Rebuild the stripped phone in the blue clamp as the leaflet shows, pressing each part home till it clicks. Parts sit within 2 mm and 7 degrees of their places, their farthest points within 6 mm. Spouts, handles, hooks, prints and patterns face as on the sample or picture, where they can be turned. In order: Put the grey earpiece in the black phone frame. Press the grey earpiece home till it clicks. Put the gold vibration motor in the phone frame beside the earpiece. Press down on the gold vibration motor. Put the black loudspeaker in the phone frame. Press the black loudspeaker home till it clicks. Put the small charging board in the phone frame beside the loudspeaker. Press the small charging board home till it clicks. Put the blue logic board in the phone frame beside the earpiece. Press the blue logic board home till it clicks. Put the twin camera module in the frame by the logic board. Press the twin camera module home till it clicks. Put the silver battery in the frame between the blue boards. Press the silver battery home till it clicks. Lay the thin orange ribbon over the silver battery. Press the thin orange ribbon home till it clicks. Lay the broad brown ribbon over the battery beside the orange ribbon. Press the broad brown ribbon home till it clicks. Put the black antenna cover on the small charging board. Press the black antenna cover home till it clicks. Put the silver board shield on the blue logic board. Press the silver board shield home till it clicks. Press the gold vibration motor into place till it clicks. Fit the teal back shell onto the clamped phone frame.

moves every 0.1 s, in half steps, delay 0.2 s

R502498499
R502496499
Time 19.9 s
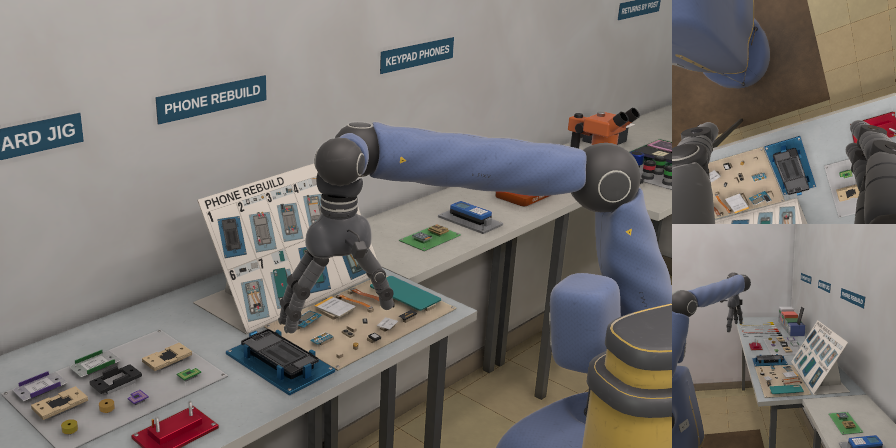C524 R504676568500600500407500462152t500408677i515590678m485590678e618625593

R502492499e500494500
R502486499e499486498
R500478497e499478498
R500474497e499474498
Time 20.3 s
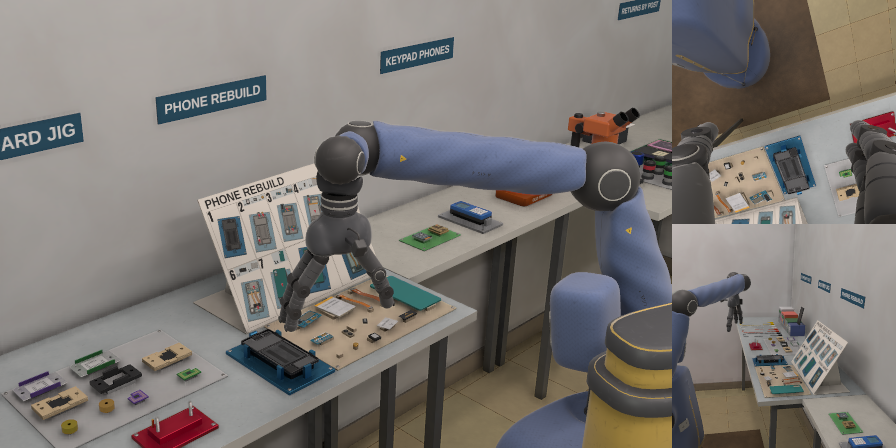C524 R504675568500600500407500462152t500408677i515590678m485590678e618625594

R502466499e500468500
R502460499e500462500
R502456499e500460503
R500450497e498462510
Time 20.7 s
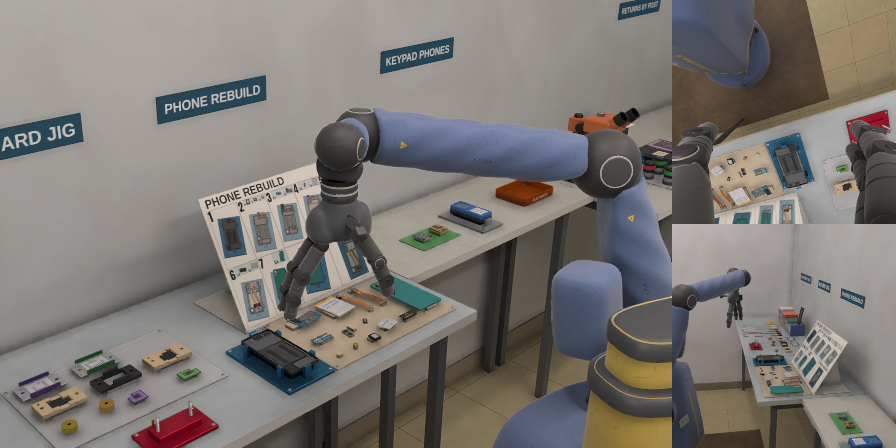C524 R504668568500600500407500462152t500408677i515590678m485590678e618619594

R502450499e496462511
R502454499e498460504
R500454497e498458501
R500456497e500458500
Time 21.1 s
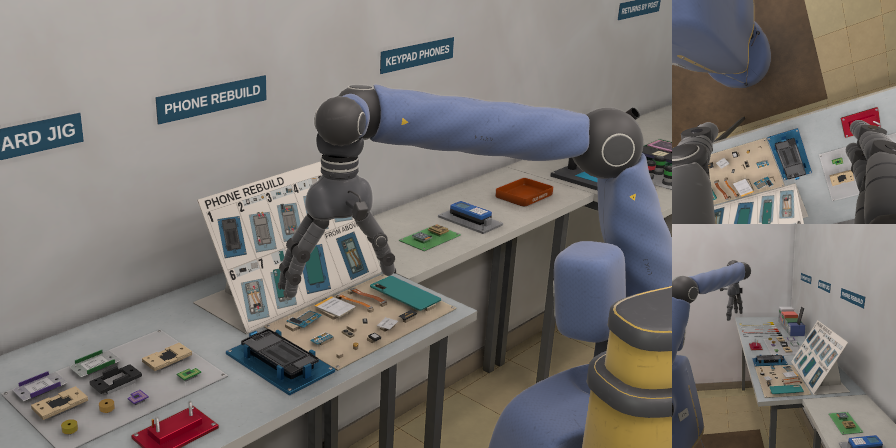C524 R504657568500600499407500462152t500408677i515590678m485590678e618608595

R502460499e499460498
R502458499e500460500
R502456499e498460501
R502454499e500458503
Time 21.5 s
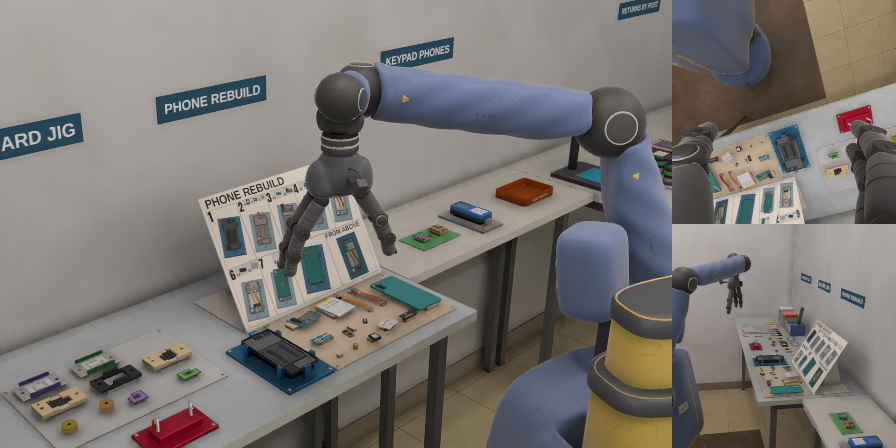C524 R504648568500600500407500462152t500408677i515590678m485590678e618599595

R500458497e499458498
R500458497e499458498
R502458499e499458498
R502456499e498458501
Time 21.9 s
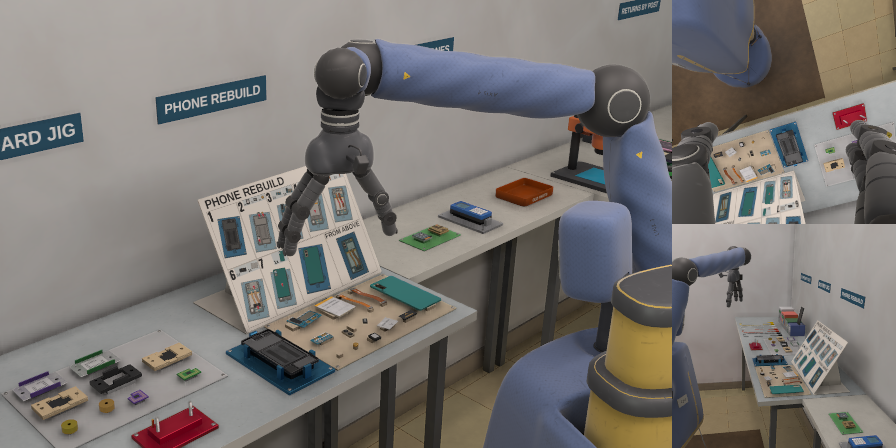C524 R504639568500600500407500462152t500408677i515590678m485590678e618592595

R502452499e500458503
R500456497e498460501
R500458497e500460500
R502460499e500460500
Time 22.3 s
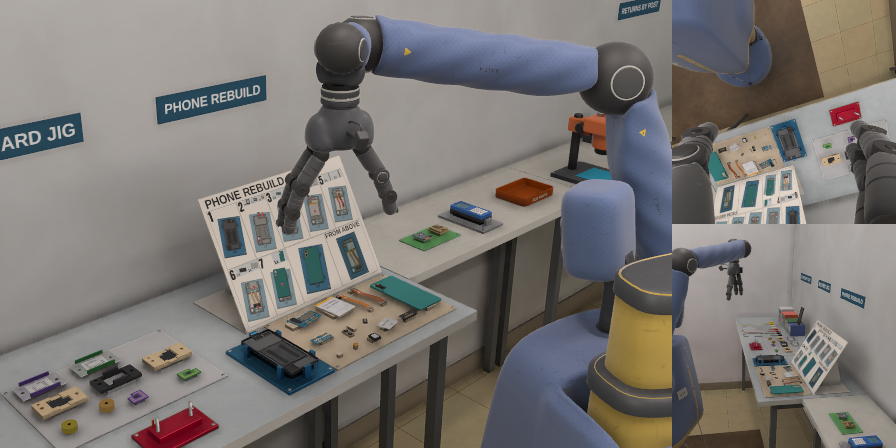C524 R504630568500600500407500462152t500408677i515590678m485590678e618582596

R503460497e500460500
R502456499e498460501
R500456497e498458501
R502458499e499458498
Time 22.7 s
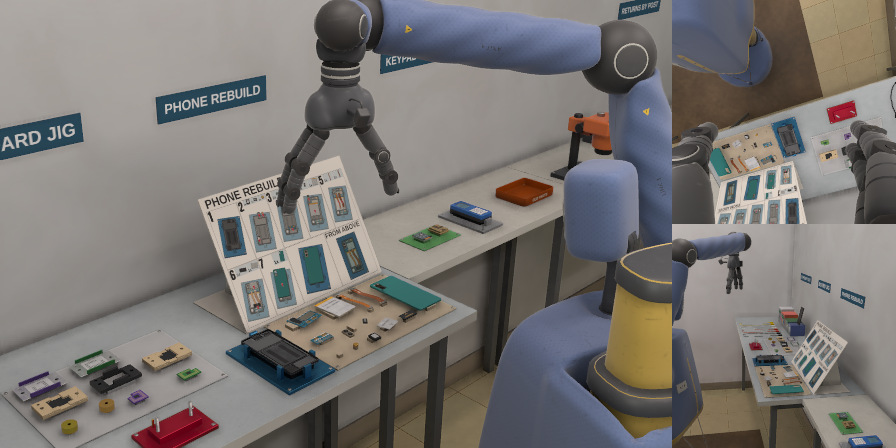C524 R504621568500600500407500462152t500408677i515590678m485590678e618574595

R502458499e500458500
R500454497e500458503
R502456496e498460501
R503458497e498460501
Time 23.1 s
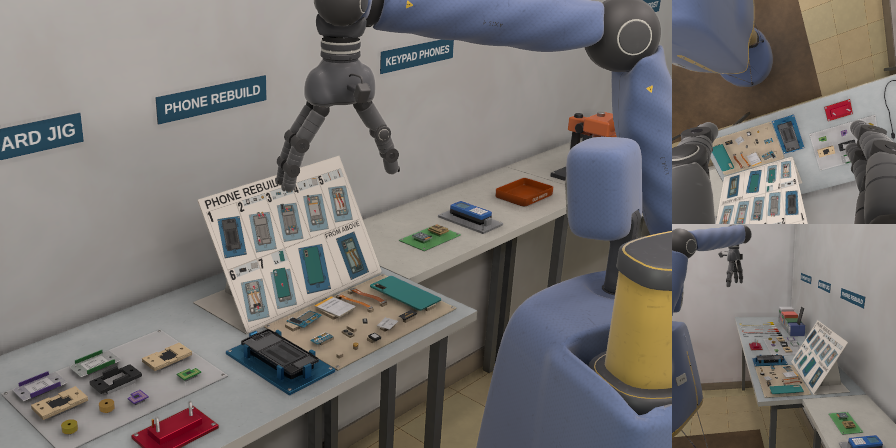C524 R504612568500600500407500462152t500408677i515590678m485590678e618564595

R502456499e498460501
R502456499e498460501
R502458499e498460501
R500458497e499458498
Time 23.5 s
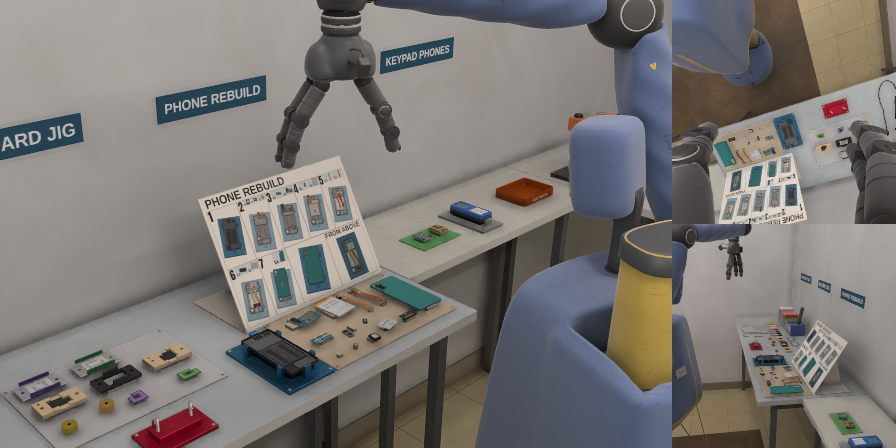C524 R504602568500600500407500462152t500408677i515590678m485590678e618555596

R500458497e499458498
R503458497e500458500
R502454499e500458503
R502456499e498460501
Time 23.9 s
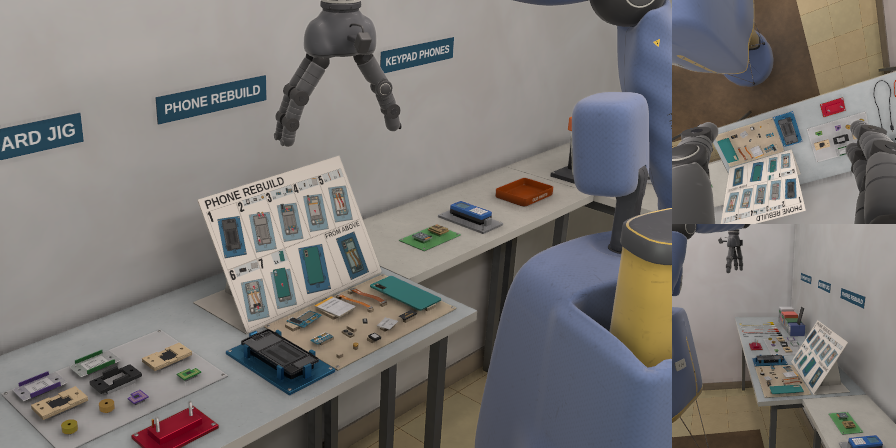C524 R504592568500600500407500462152t500408677i515590678m485590678e618544595

R500458497e500460500
R502460496e499460498
R502460496e500460497
R502464499e501458494
